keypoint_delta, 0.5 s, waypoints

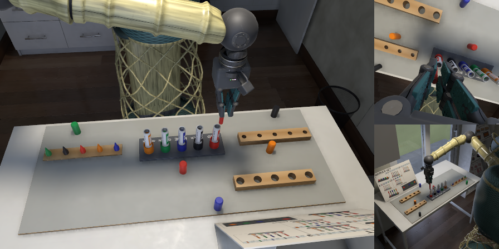R 116 569 558, 1 100 0, -99 1 -12, 11. Camera 781, 2 76 65, 100 -2 0

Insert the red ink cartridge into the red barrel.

R492500498486501498508501501
